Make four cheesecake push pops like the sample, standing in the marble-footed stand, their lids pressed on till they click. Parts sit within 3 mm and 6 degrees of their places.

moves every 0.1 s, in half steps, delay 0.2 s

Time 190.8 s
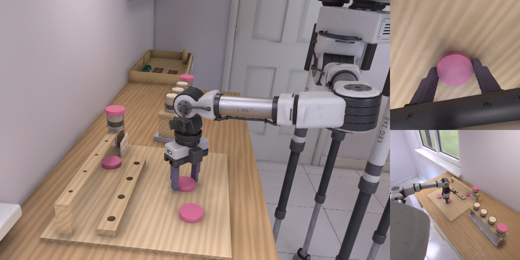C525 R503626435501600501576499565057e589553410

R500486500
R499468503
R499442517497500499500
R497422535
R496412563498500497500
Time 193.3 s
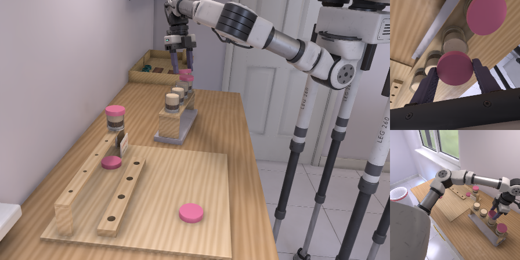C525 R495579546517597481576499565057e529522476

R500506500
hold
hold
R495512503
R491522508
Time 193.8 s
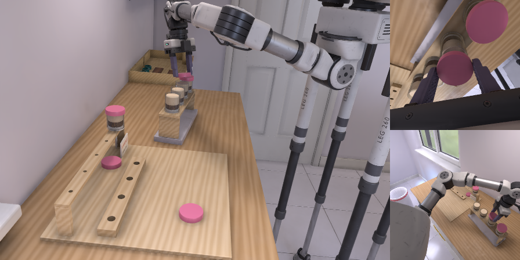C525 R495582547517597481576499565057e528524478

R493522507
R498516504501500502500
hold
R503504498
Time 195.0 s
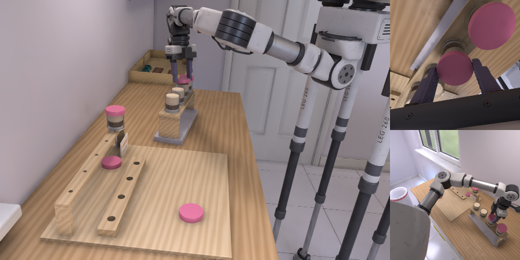C525 R495587546511599488576499565057e529526472

R498504501510500508500
hold
hold
hold
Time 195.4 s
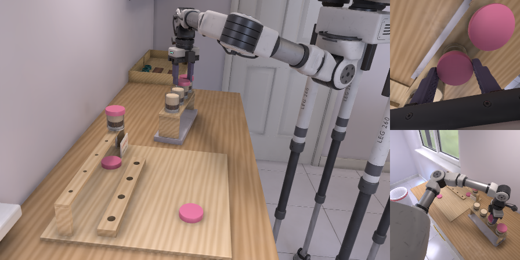C525 R495588547501600500576499565057e531527464

R498512501
R498522501
R498524501
R498528501
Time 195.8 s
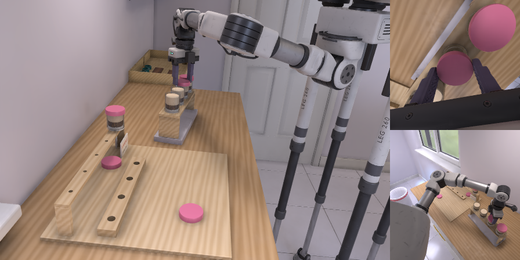C525 R495589547501600500576500565057e531527464

hold
hold
R498510501
R498500501
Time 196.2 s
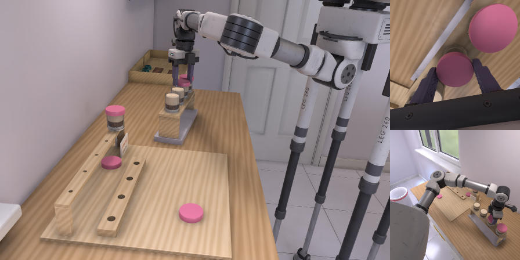C525 R495590547500600500576500565057e531528464

R500498500
R500498500
hold
hold
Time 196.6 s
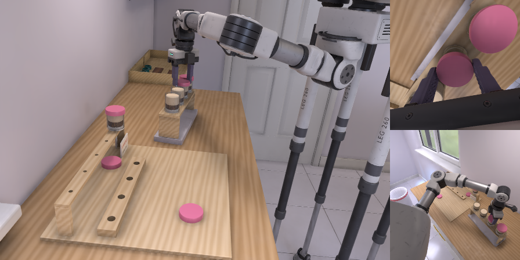C525 R495590547501600500576500565057e531528464

R500498500500500500513
R500498500
hold
hold
hold
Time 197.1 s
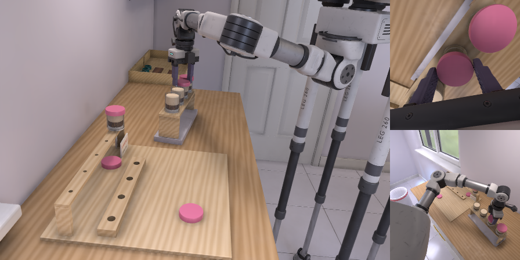C525 R495590547501600500576500565066e531528464

hold
R500488500
R499474498
R500464488
R503462472500500500504
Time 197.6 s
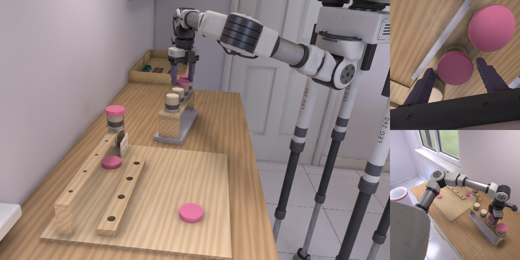C525 R495588547501600500576500565070e531527464

R507464441
R509468408
R510480384
R511492371
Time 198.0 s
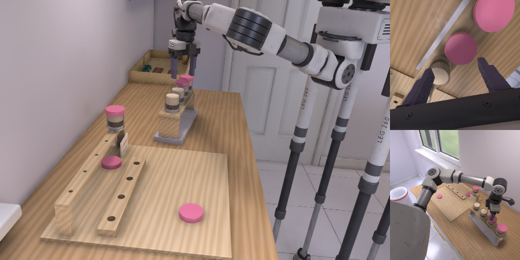C525 R495580538500600500576500565074e535524459

R512502368
R513506367
R513510367e576526419
R512516368e575528429
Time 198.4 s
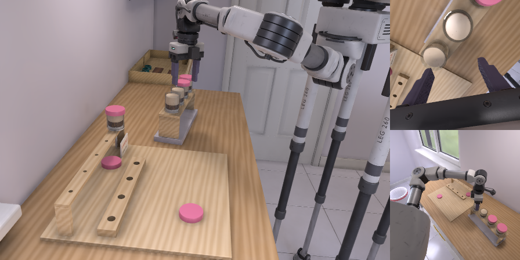C525 R498578511500600501576499565074e549524440

R511520371
R513522370
R513522370
R513526370
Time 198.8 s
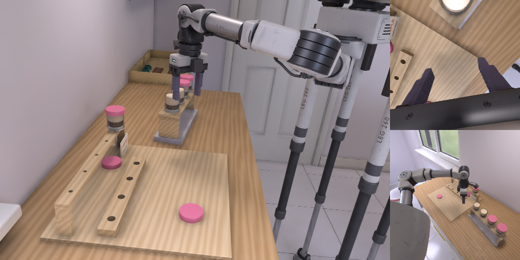C525 R500582483500600501576499565074e565529424

R511530371
R511532371
R511534371
R512538373
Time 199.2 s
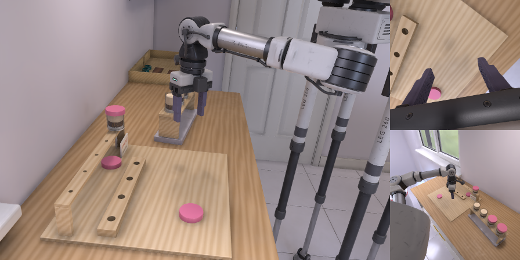C525 R503588455500600501576499565074e581534415

R512544375
R511546378
R510552381
R510558391
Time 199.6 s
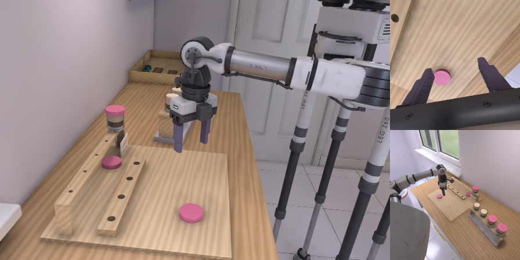C525 R505596428501600501576499565074e592540411

R508560414
R505558439
R502546467
R500532486
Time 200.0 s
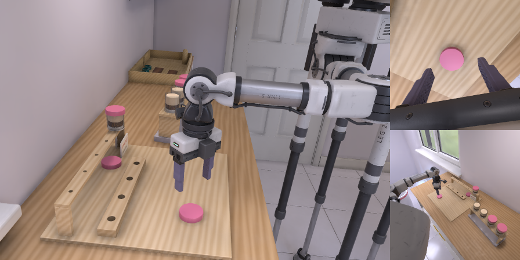C525 R507609408501600501576499565074e597547409

R498514497
hold
hold
hold
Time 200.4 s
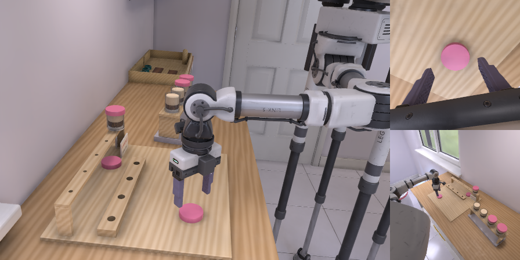C525 R507614405501600501576499565074e597550409

R501528502
R501554502
R501560502
R498544501
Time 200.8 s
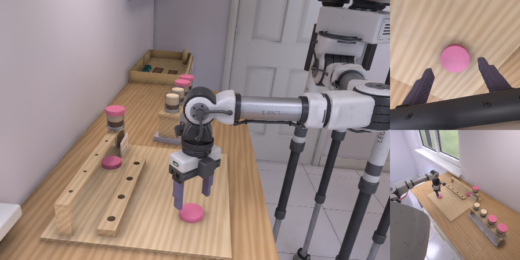C525 R507618405501600501576499565074e597551409

R498524501
R500508500
hold
R502500499500500500471
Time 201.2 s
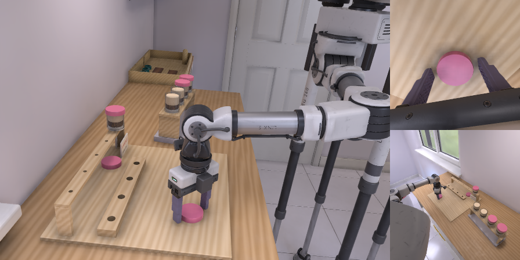C525 R507626405501600501576499565074e597556409

hold
R500500500
hold
hold
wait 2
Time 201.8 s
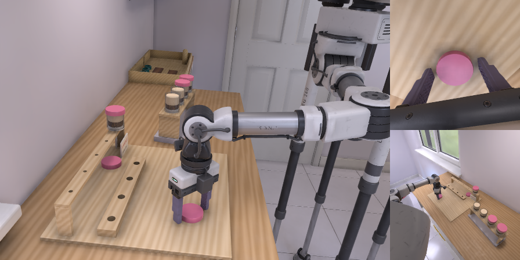C525 R507626405501600501576499565067e597556409

hold
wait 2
R500486500
R499470503
R497448521
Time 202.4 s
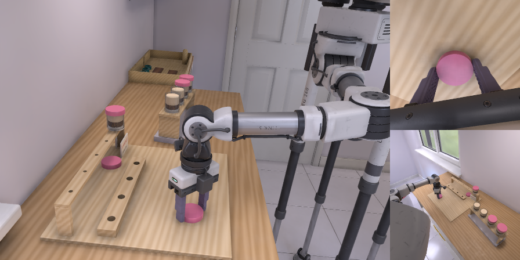C525 R507626405501600501576499565057e597556409

R494432542499498498500
R491424570498500497500
R488424591496500498500e476460506
R487430604495500496500e468462509
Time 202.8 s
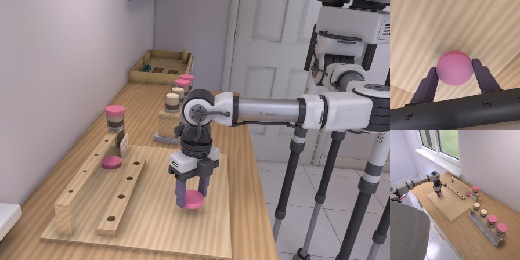C525 R507616409501600500576499565057e597551409

R486436610497500495500e454464513
R485442612496500493500
R486446614494500494500
R486450617494500494500
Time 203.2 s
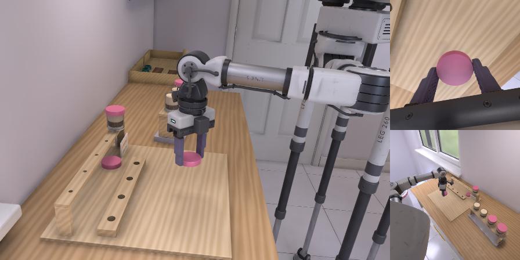C525 R504601430503600497576500565057e590542411

R486452617496500493500
R484454618496500493500
R484458618494500494500
R485462620494500494500
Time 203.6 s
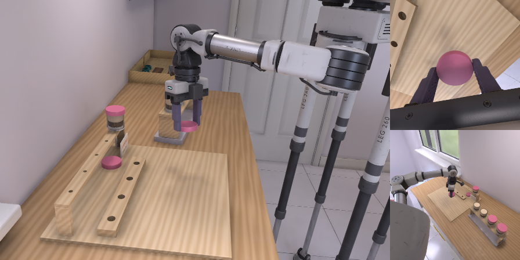C525 R501590455508599492576499565057e577534417

R485462620494500494500
R483466621495500496500
R485470622495500496500
R486476624497500495500
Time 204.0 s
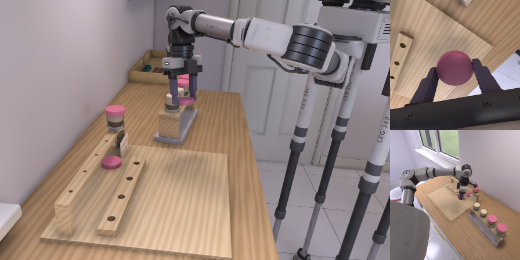C525 R498581480512598487575499566057e560526429

R486480624497500495500
R483490621495500496500
R485500612
R488516591499500498500
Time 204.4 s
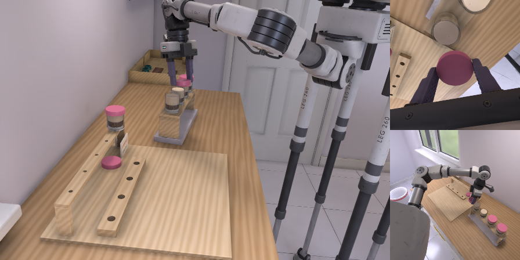C525 R495576506516597484575499566057e544522446

R491528566
R494532535
R499526513
R499514503
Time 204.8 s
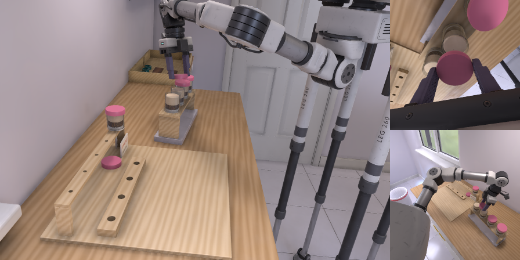C525 R492578526517597481575499566057e534523462

hold
hold
hold
R495512503
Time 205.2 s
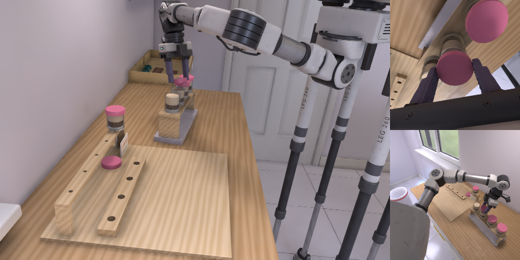C525 R492582528517597482575499566057e533525463

R492522505
R493522504
R497516502
R502508499
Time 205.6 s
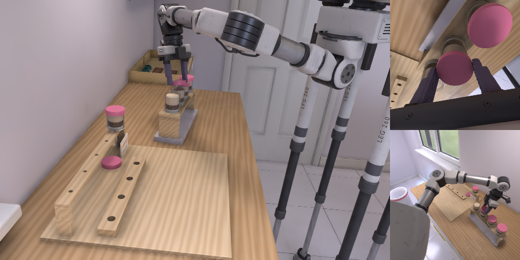C525 R491585528517597481575499566057e532526464

R502504496
R504500495
R506500494501500502500
R506502494506500506500
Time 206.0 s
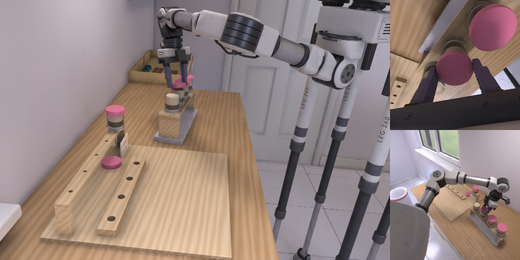C525 R491586528517597482575499566057e532527464

R504506495508500509500
R502508496513500513500
R502508499518500517500
R500508500520500516500
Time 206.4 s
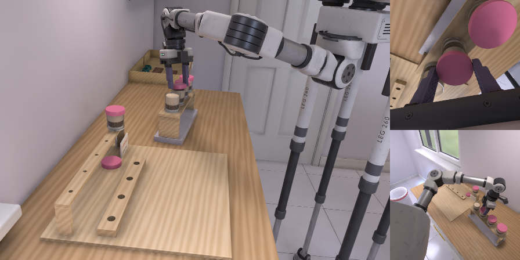C525 R492587527512598486576500566057e533527460

R498508501516500513500
R498504501510500508500
hold
R500500500
